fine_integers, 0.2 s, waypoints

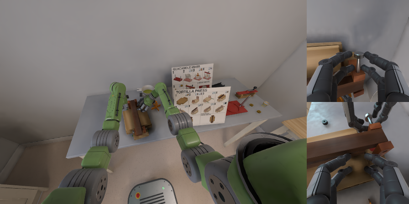R 661 -27 82, 9 64 -76, 99 -14 1, 30, tips 18 -23 146, 18 23 146, -18 23 146, -18 -23 146. L 716 94 94, 34 2 -94, 93 9 34, 27, tips 18 22 146, 18 -21 146, -18 -15 144, -18 16 145. Base. Camera 111 -18 737, 66 -15 -74, -22 -98 0
66072,-2691,8203,-19519,-17002,-7242,2992,1848,-2309,14647,1842,2283,14645,-1842,2297,14646,-1842,-2270,14633,71618,9383,9387,19305,21268,3612,2730,1818,2212,14614,1842,-2117,14610,-1842,-1510,14400,-1842,1601,14489,0,0,0

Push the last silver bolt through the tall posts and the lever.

65925,-2578,7601,-19561,-17018,-7160,3350,1831,-2670,14756,1842,2290,14640,-1842,2376,14731,-1842,-2449,14739,71688,9477,9375,19305,21271,3606,2782,1817,2179,14608,1842,-2101,14605,-1842,-1528,14402,-1842,1673,14487,6,3,3
